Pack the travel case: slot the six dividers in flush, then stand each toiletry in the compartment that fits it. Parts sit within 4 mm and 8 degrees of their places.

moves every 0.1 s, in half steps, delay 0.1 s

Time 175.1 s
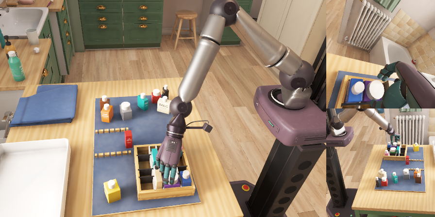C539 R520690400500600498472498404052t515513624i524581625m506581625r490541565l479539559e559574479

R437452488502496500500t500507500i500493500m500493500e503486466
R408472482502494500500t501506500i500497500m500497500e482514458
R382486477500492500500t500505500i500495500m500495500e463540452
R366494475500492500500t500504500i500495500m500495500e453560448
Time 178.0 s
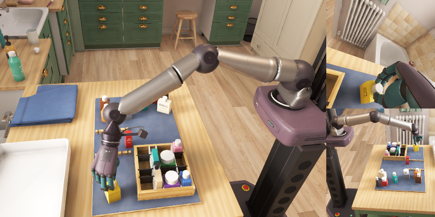C539 R470696390500600500482500402017t514531624i524563625m507564624r490540564l479539558e543609455

Rt502515495i498491497m499493497r500500497l501501497
Ri499490497m500493498r500500497
R502498502l500500498
R502490502r500500497l500500498
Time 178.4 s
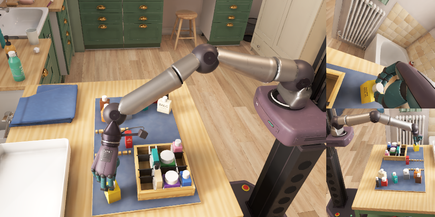C539 R470696390500600500482500402016t514532623i524563625m506563624r490540561l479540555e543609455

R502480502
R505462503t503516495r500501497l500501498
R513440505500504500500
R531418508500508500500
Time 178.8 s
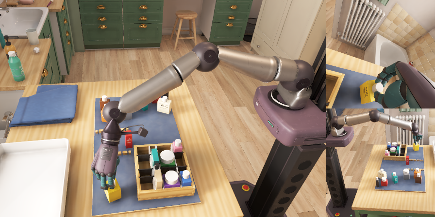C539 R470692390500600500482500402016t514532623i524563625m506562625r491541558l479540552e544605455

R553402513500514500500r499501499l500501499
R578400520500522500500
R601406524500528500500
R613426527500532500500r500501499l500501499
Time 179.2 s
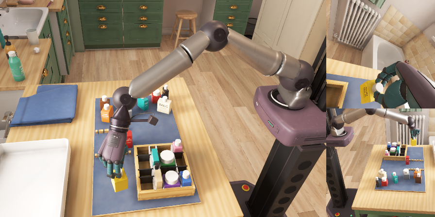C539 R478679392500600500474500403016t515532623i524563625m506562625r490542557l478541552e548591460

R615448527500532500500
R599474524500528498500
R578496520500522498500
R550520514
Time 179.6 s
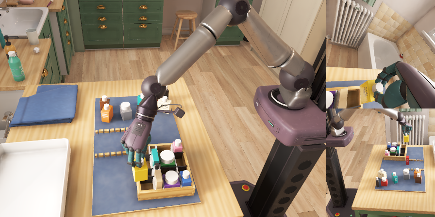C539 R495671395500600500458500409016t515532623i524563625m506562625r490542556l478542551e561570465

R529538510
R515552505
R507556504500502500500
R506546501
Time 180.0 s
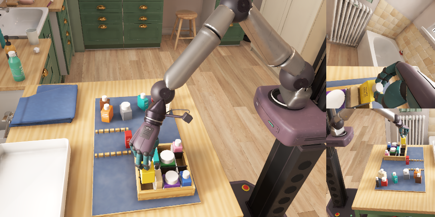C539 R499678397500600500454500411016t515532623i524563625m506562625r490542556l478542551e561570467

R504534501
hold
R502508502
R502502502
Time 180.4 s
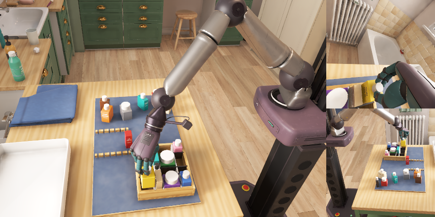C539 R500682397500600500454500411016t515532623i524563625m506562625r490542556l478542551e559572467

hold
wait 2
R501502504498504500500
R501506506496506501500
R501510506
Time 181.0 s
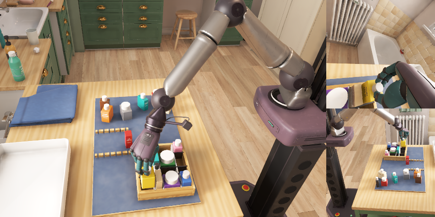C539 R499683397500600500454500411016t515532623i524563625m506562625r490542556l478542551e559572467

R501512504
R502512502
R502512502
R502512502
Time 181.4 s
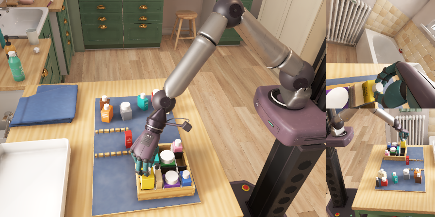C539 R499685397500600498452498412016t515532623i524563625m506562625r490542556l478542551e558574468

R502514502
R502514502
R502514500
R502512500
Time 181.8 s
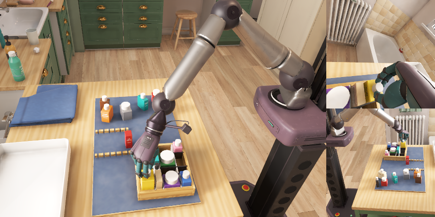C539 R499687397500600498452498413016t515532623i524563625m506562625r490542556l478542551e557576469

R502514500
R502514502
R502514502
R502512502
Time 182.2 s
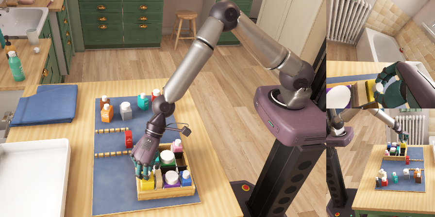C539 R499690397500600498452498413016t515532623i524563625m506562625r490542556l478542551e555578469

R502512500
R502514500
R502514500
R502512502
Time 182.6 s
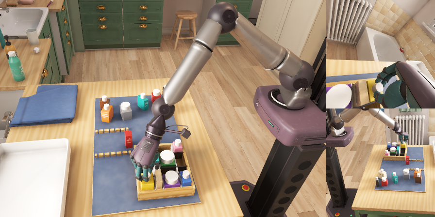C539 R499692397500600498452498412016t515532623i524563625m506562625r490542556l478542551e555579469

R502508502
hold
Rt501510497i498493498m500496498
Rt500502500i500498500m500499500
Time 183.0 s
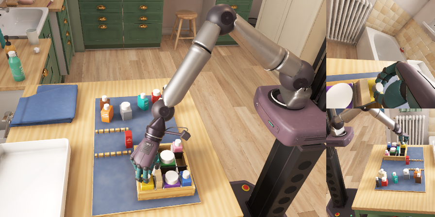C539 R499694397499600498452498413017t514531624i524563626m506563625r490542556l478542551e554581469

Rt500498500i500502500m500502500
Rt500496500i500504500m500504500
Rm500504500
hold
Rt500498500i500502500m500502500r500498502l500499501
Rr500498506l501498505
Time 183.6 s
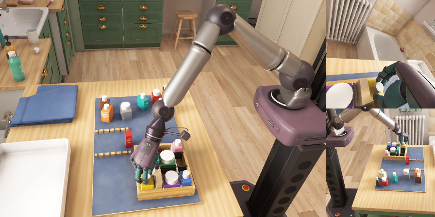C539 R499694397500600498452498413025t514527624i524567625m506567625r490542556l478542551e554581469

Rt501498501l500498503
R502494500m500501501l501498506
R502486500r500500502
R502474502r500500502l501499504
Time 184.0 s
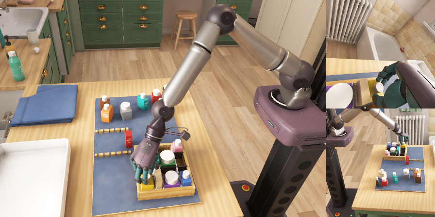C539 R499694397500600498452498413028t515525624i524568625m506569625r490540562l479539557e554580469

R501456504500502500500r500500502
R498442512500504500500r500500502
R488444528500510500500r500500502l500500501
R476456550500518500500t500498500i500502500m500502500r500500502
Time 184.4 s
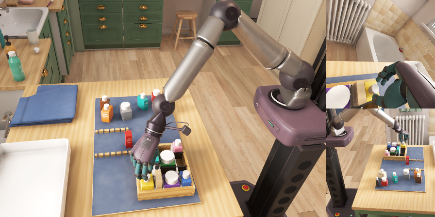C539 R499686399500600498450498413028t515525625i524568625m506569626r490540565l479539559e557575469

R460474578500528500500
R449486602500536500500
R440494619500542500500
R436496626500546500500
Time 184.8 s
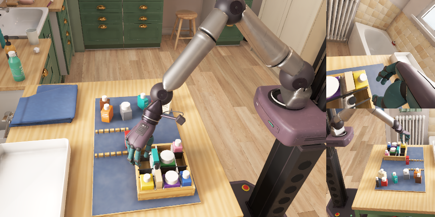C539 R491683412499600498436498423032t515523625i524570625m506571626r490540566l479539560e560572473

R436498628500548500500
R433498630502548500500
R435498630502546500500
R435498630502546500500
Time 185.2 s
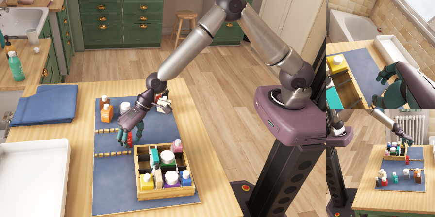C539 R480683432499600499418499443032t515523625i524570625m506571626r490540566l479539560e561571476

R435498630500548500500
R435500630500548500500
R433500629500548500500
R433498629502546500500e478520475
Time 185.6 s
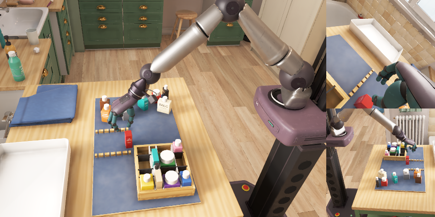C539 R470684453500600499406499466032t515523625i524570625m506571626r490540566l479539560e560573477

R433496629502546500500e475526471
R436496628502546500500e471534470
R436498628502548500500e467544473
R437502624502546500500e464554477
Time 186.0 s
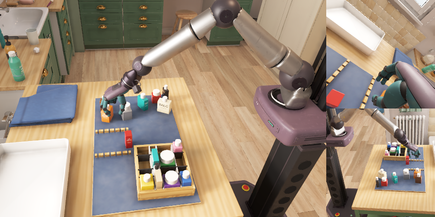C539 R459683473500600499400500490032t515523625i524570625m506571626r490540566l479539560e556578473

R440512617502544500500e461564480
R449524600502536500500e462570486
R463528574500528500500
R476524550500518500500
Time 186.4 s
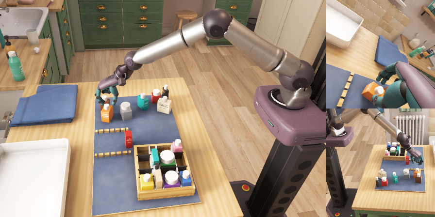C539 R451686489500600500401500510032t515523625i524570625m506571626r490540566l479539560e552585471

R489516526
hold
R499502504502502502500
hold
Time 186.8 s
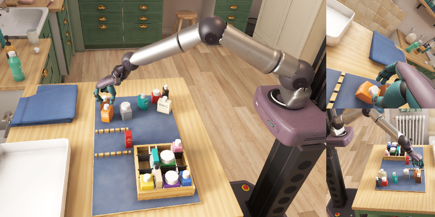C539 R448689493500600499401500516032t515523625i524570625m506571626r490540566l479539560e549591471

hold
R502498500
R502500500
R502510500
R502520500
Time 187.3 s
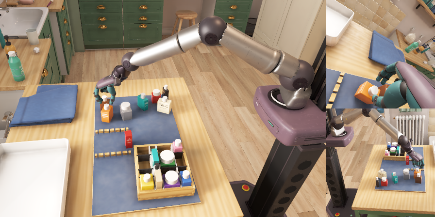C539 R448689494500600500401500516032t515523625i524570625m506571626r490540566l479539560e549591471

R504530499
R504530499500502500500
R502526500
R502518500t500509500i500492500m500491500
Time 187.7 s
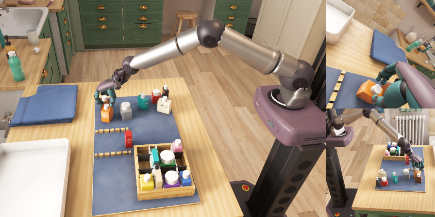C539 R448693493500600500401500517032t515523625i524570625m506571626r490540566l479539560e548593471

R502510500t500512500i500488500m500487500
R502504500t500505500i500495500m500496500
Rt501506498i499499499m500499498r500500499l500500499
Rt501514495i499498498m500496496r500500497l501500498
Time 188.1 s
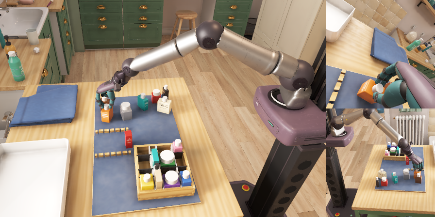C539 R448695493500600500401500517019t515529625i524563625m506564626r490540566l479539560e547595471

Rt502518494i498494498m500492496l501500497
Rt501510497i499495499m500494498r500500497
Rm500493498r500500497l501500497
Rt500509497r500500497
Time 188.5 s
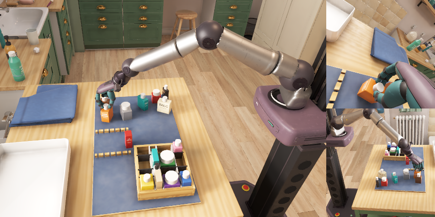C539 R448695494500600500401500517016t515532624i523563625m506564625r490540563l479539557e547595471

R502496500t500510497r500500497l500500498
R502488500m500494498r500500497l500500498
R504472499500498500500
R507448495500494500500r500501498l500501498
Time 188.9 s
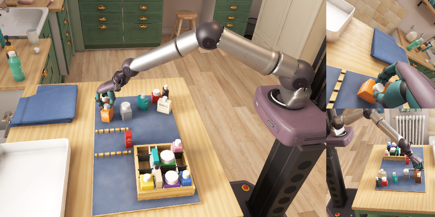C539 R448694493500600500401500517017t515531624i524563625m506564625r490540559l479539554e548594471

R515426489500490500500
R527410479500480500500t501511497r500501498
R538408471500470500500t501513496i499494498m499493497r499501499l500501499
R550422463500460500500t501515496m499492497r499501499
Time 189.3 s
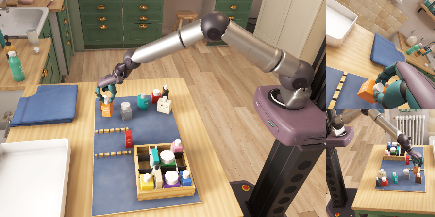C539 R451682491500600500400500508016t515532624i524563625m506564625r490541557l479540552e552584473

R558442454500454500500t501516495i499493498r499501499l500501499
R563466449500450500500r500501499l500501499
R563482447500448500500t501516495i499492498m500491497r500502499
R566492446500448500500
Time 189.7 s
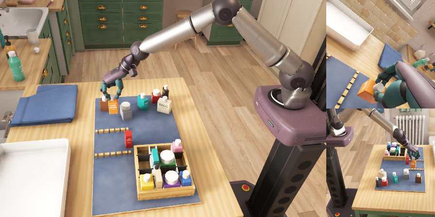C539 R459676485500600500401500486016t515532624i524563625m506564625r490542556l478541551e558576479

R566494446498448500500
R566496446498448500500
R565496448498448500500
R563498447500448500500
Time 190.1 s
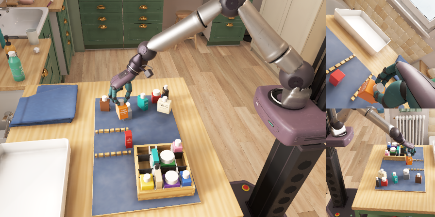C539 R469675476500600500409500459016t515532624i524562625m506564625r490543556l478541551e564572488

R565498448500448500500
R565498448500448500500
R565496448498448500500
R565496448498448500500
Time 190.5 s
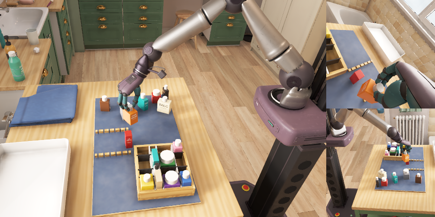C539 R480675467500600501427500432016t515532624i524562625m506564625r490543556l478541551e569571496

R565498448498448500500e510496512
R565498450500450500500e507498507
R565498448500448498500e503498505
R563498447500448498500e503500505
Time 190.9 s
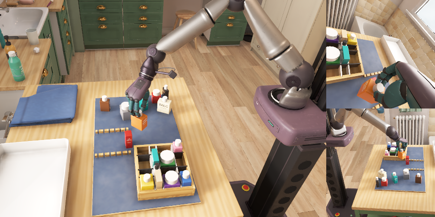C539 R490675459499600500448500414016t515532624i524562625m506564625r490543556l478541551e571570498

R565498448500448498500e501500504
R565498448498448500500e500502502
R565498448498448500500
R565498448498448500500
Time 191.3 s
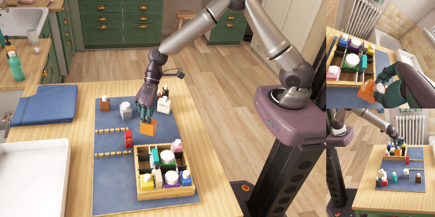C539 R500675450500600500475500403016t515532624i524562625m506564625r490543556l478541551e571570498

R563498449500450500500
R563498449500452500500
R558498454500454500500
R549502461500462500500
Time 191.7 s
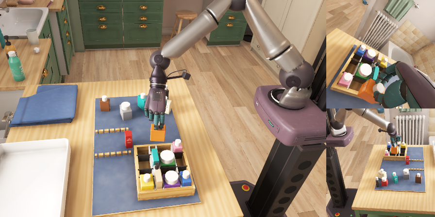C539 R509675443500600500498500400016t515532624i524562625m506564625r490543556l478541551e571570497

R538510473500472498500
R524522482500482498500
R514534491
R507536497
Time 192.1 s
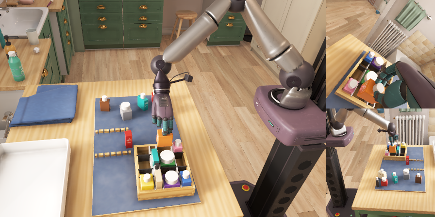C539 R515678439500600500514500401016t515532624i524562625m506564625r490543556l478541551e569571496

R502528498
R502516500
hold
R502502500
